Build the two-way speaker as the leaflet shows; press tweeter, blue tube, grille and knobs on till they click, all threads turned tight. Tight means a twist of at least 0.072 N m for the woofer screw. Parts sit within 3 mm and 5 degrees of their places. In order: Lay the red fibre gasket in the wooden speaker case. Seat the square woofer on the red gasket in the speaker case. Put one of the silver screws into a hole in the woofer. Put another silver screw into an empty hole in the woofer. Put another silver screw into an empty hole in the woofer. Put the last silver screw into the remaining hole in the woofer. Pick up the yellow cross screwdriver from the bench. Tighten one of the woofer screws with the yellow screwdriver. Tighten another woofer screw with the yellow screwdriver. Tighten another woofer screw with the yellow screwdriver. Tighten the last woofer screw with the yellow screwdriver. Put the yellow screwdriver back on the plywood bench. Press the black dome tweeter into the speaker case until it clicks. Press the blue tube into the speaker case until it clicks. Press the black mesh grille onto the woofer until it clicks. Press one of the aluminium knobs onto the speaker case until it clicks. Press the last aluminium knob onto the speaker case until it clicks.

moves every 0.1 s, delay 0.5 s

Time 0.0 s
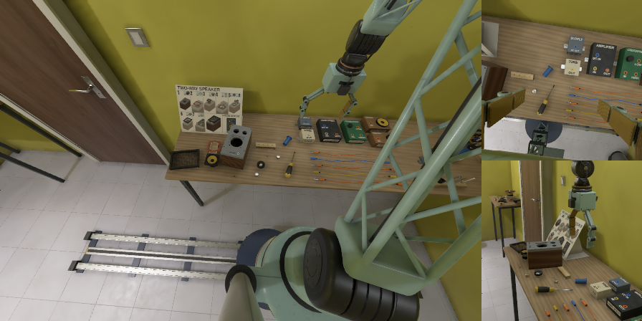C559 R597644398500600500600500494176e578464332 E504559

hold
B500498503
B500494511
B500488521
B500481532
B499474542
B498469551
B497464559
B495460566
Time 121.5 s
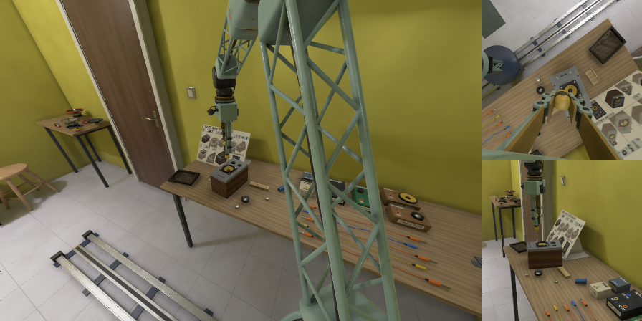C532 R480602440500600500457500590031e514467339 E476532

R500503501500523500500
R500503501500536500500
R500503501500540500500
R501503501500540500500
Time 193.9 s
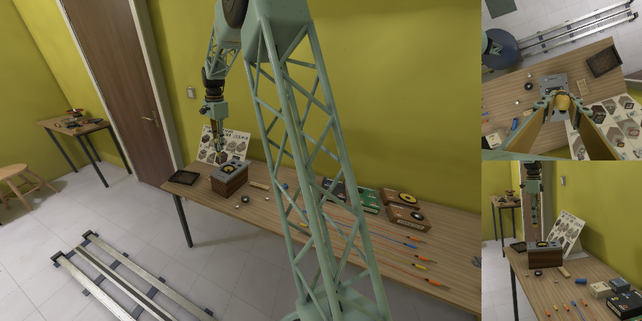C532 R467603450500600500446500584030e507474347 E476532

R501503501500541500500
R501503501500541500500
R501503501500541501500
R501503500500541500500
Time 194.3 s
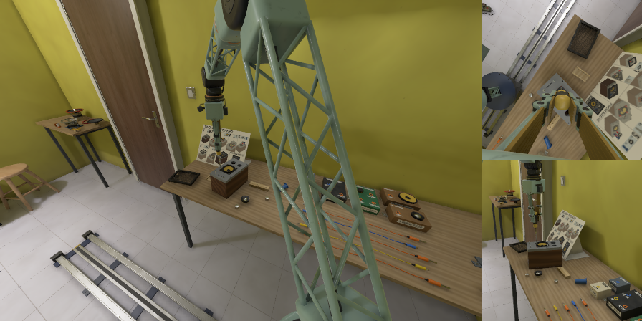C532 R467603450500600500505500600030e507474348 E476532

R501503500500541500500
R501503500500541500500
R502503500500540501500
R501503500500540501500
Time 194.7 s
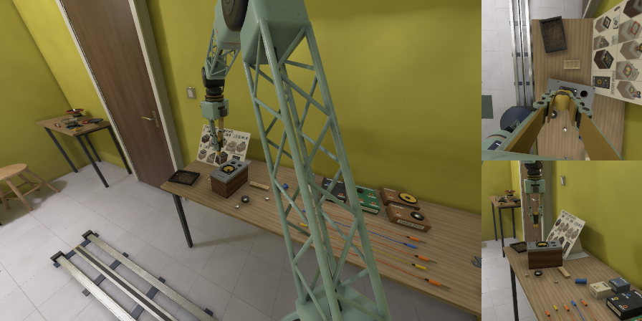C532 R467603451500600500562500578030e506475348 E476532

R501503499500541500500
R501503499500541500500
R501503499500541501500
R501503499500540501500
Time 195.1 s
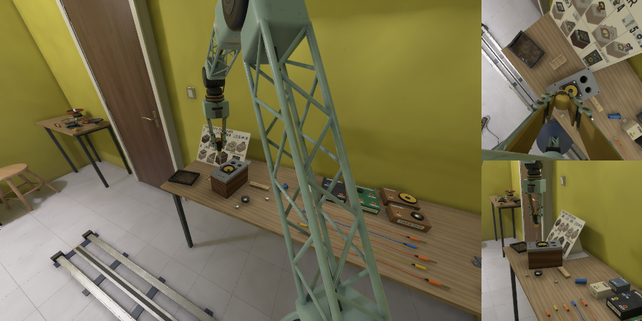C532 R468603451500600500596500526030e507475348 E476532

R501503499500541501500
R501503499500540500500
R501503499500539501500
R500503499500540501500
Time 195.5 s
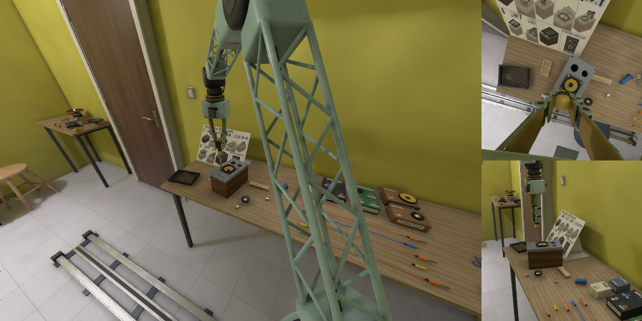C532 R468603451501600500594499465030e507474348 E476532

R500503499500540500500
R499503499500539500500
R500503499500539500500
R500503499500539501500
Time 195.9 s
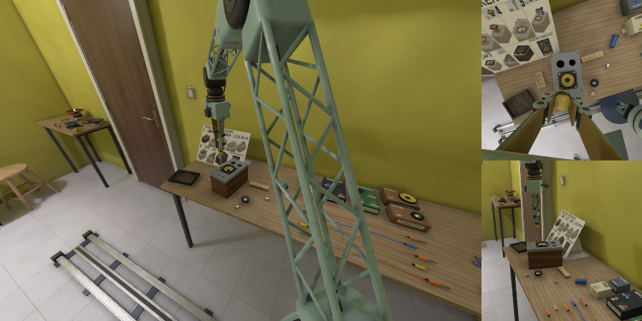C532 R469603450500600500556500417030e507474348 E476532

R500503499500539501500
R499503499500539500500
R499503499500540500500
R499503499500538500500
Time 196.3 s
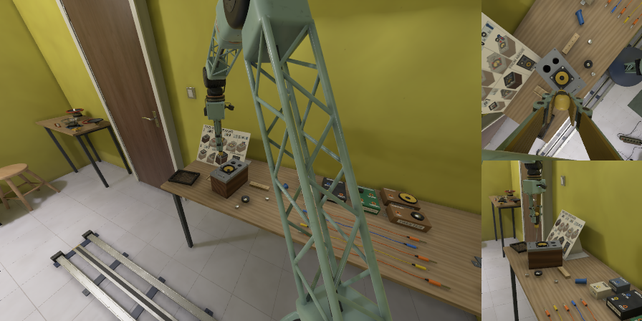C532 R468603450501600500499500400030e507474348 E476532

R500503500500524500500
R500503500
R500503500500501500500
hold
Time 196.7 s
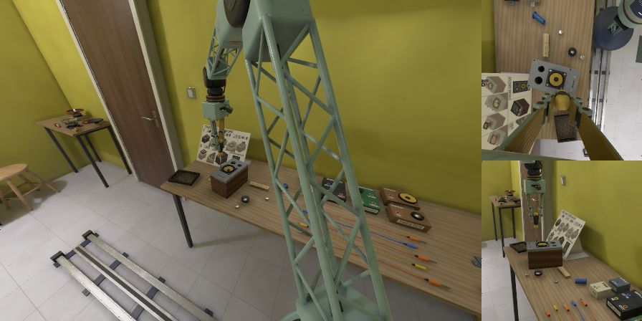C532 R468603449500600500443500418030e507474347 E476532

hold
R500499501
R500496500
R500495500
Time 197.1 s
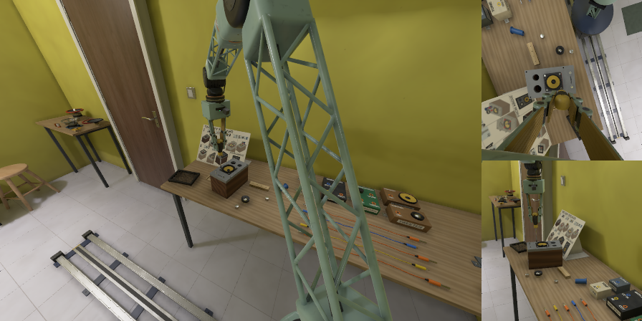C532 R468603449500600500422500438030e507474347 E476532

R500497500500499500500
R501500501500485500500
R501500501500469500500
R501499501500462500500
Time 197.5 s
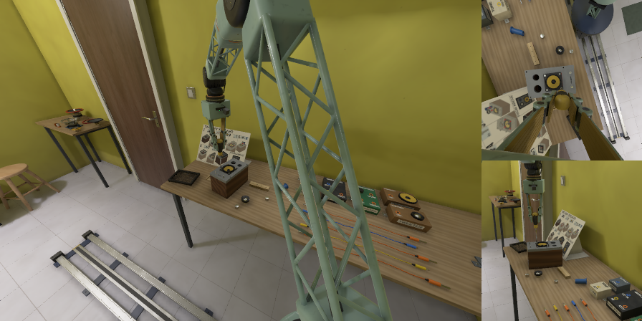C532 R468602449500600500422500438030e507473347 E476532

R501500501500461500500
R501500501500461500500
R500500501500461500500
R500499501500461500500
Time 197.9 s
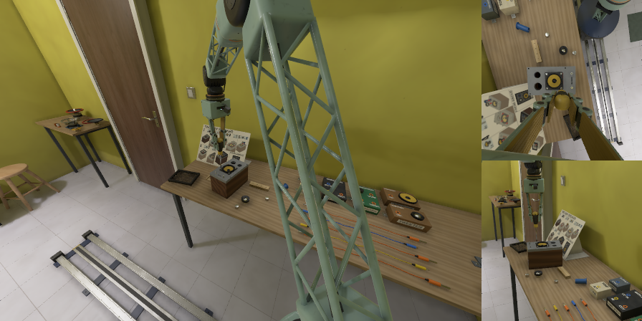C532 R468601449500600500433500426030e508473347 E476532

R500500501500461500500
R500500501500461500500
R500500502500461500500
R500500501500461500500
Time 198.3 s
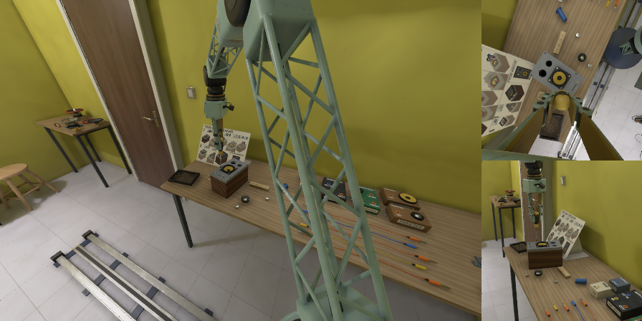C532 R469601449500600500487500401030e508473347 E476532

R500500501500461500500
R499500501500461500500
R499500501500461500500
R499500501500461500500
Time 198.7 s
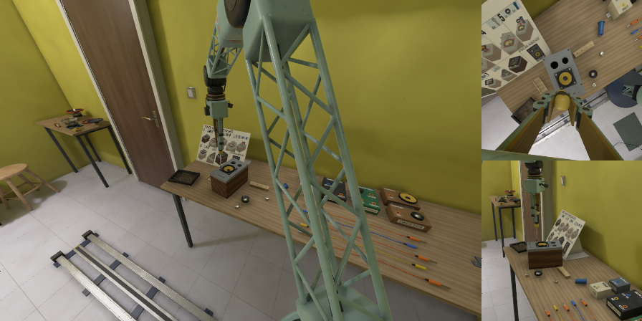C532 R469601450500600500546500411030e508474347 E476532

R499499501500461500500
R498499500500461500500
R498500500500461500500
R499500500500461500500
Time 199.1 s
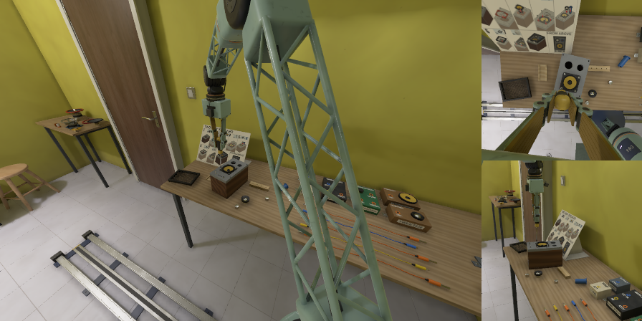C532 R468601450500600500589500454030e508474348 E476532

R499500500500461500500
R499499499500461500500
R499499499500461500500
R499500499500461501500
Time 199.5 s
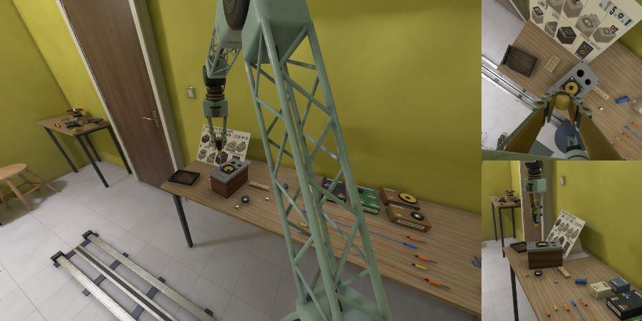C532 R468601451500600500599500513030e507474348 E476532

R499500499500461501500
R499500499500461500500
R499500499500461500500
R499500499500460500500
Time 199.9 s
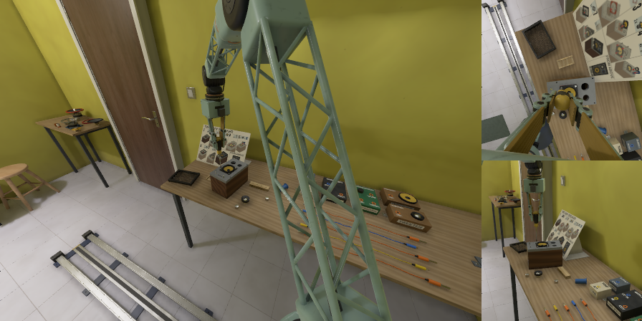C532 R467601450500600500574500568030e507474348 E476532

R500499499500461500500
R500499498500461500500
R500500498500461500500
R500500499500462500500
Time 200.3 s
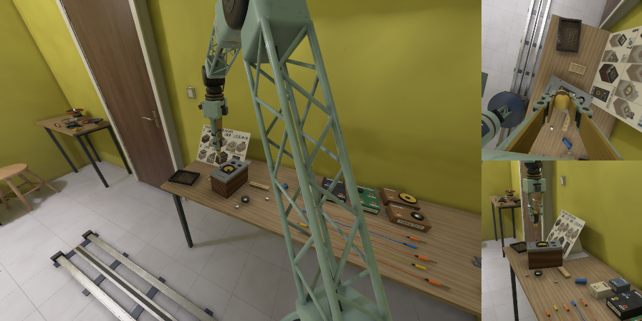C532 R467601450500600500521500598030e507474348 E476532

R500501500500473500500
R500502500500489500500
R500504500
R500505499
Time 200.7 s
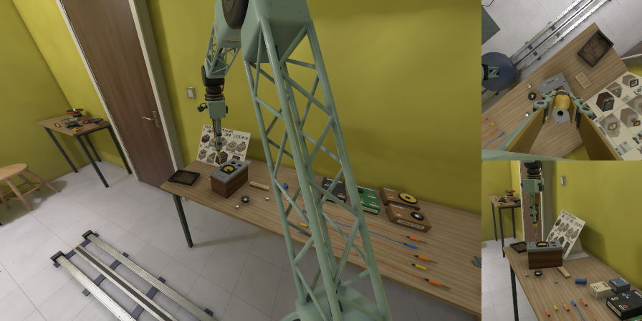C532 R467601449500600499461501592030e507474347 E476532

R500504500500512500500
R500503501500528500500
R500503502499538500500
R500503501500540500500
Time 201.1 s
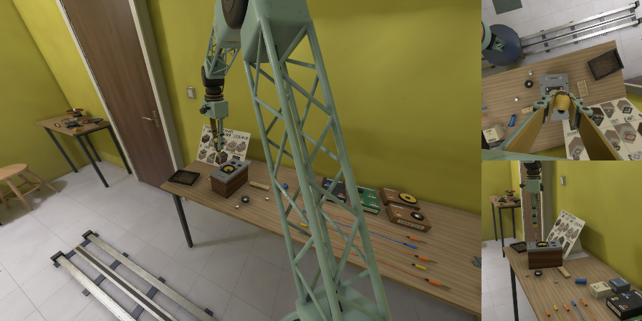C532 R467602449500600500434500575030e507474347 E476532

R500503501500540500500
R500503501500540500500
R501503501500540500500
R501503501500540500500
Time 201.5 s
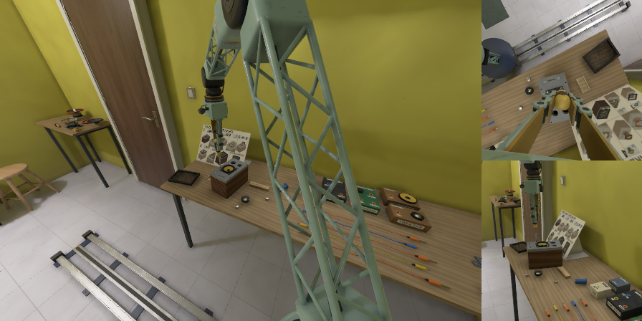C532 R467603450500600500457500590030e507474348 E476532

R501503501500540500500
R501503501500540500500
R501503500500540500500
R501503500500540500500
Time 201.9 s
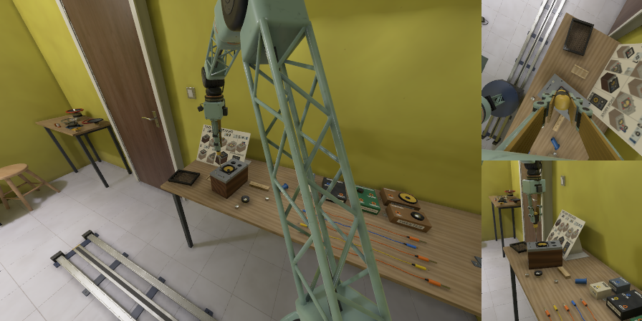C532 R467603450500600500517500598030e506475348 E476532

R501503501500540500500
R502503500500540500500
R502503500500540501500
R502503500500540501500
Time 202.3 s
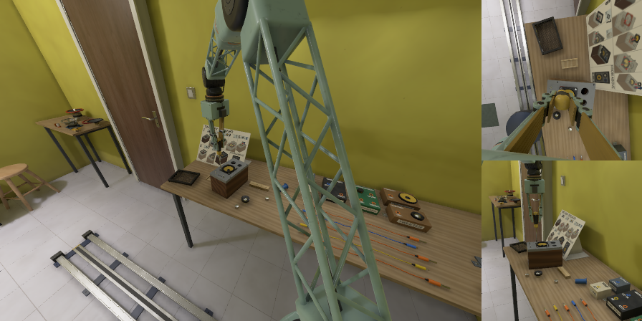C532 R467603451500600500571500571030e507475349 E476532

R501503499500540500500
R501503500500540500500
R501503499500540500500
R501503499500541501500
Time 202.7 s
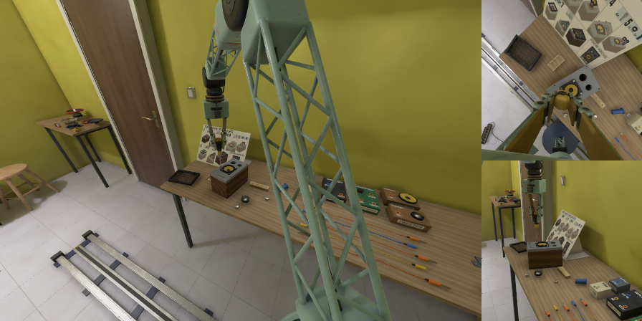C532 R468603451500600500598500517030e507475348 E476532

R501503499500541501500
R501503499500540500500
R500503499499540500500
R500503499500540500500
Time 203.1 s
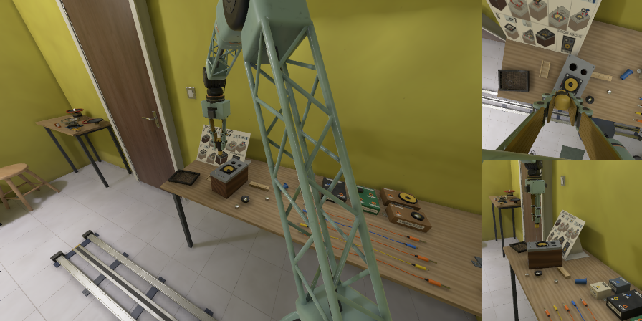C532 R468603451500600500591500458030e507474348 E476532

R501503499500540501500
R500503499500540501500
R500503499500540500500
R499503499500540500500
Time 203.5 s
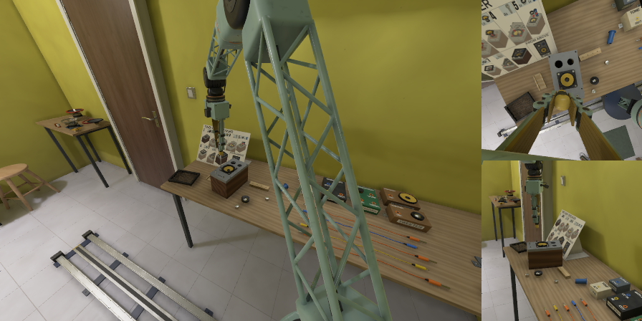C532 R469603450500600500550500413030e507474348 E476532

R500503499500540500500
R500503499500540501500
R499503499500540500500
R499503500500531500500
